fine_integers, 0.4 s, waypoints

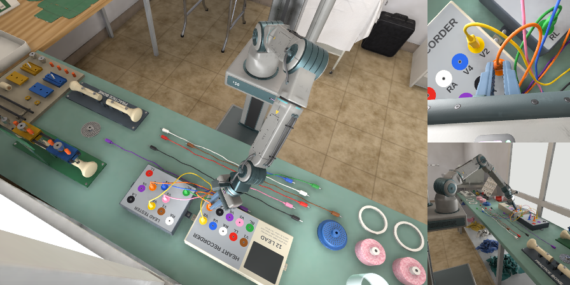R 710 113 90, 41 -34 -84, -63 -77 1, 12. Base. Camera 951 208 958, -46 -22 -86, -49 87 5
70957,11258,8954,26781,-9565,7759,1187,0,0,0

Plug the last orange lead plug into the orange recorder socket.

70953,11261,9123,26769,-9560,7756,2687,-7,0,4
